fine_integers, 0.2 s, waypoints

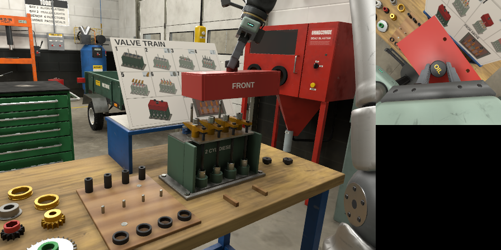R 546 -186 334, 22 28 -94, 75 -66 -2, 39. Base. Camera -55 367 366, 80 -54 -26, -55 -83 4
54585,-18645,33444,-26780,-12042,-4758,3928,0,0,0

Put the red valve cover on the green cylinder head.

54105,-15246,32868,-25236,-14052,-5240,2931,0,-14,0
